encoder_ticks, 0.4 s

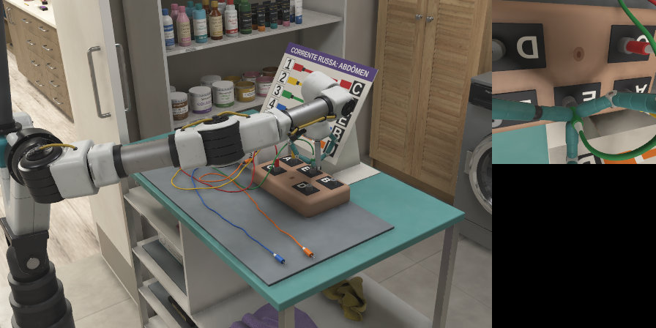R joints 108 34 -105 42 -63 79 127, 789 -244 75, 16 27 -95, 50 81 31, 7, tips 0 -8 164, 10 3 167, -10 3 167. Torso joints 252. Base. Camera -175 -1384 832, 49 75 -44, 83 -56 -4
3276,2439,848,2530,1335,2948,3490,7,0,-8,164,10,3,167,-10,3,167,252,0,0,2048

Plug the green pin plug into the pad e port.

3271,2439,848,2530,1335,2943,3489,14,0,6,154,-15,-9,150,16,-9,150,252,0,0,2048
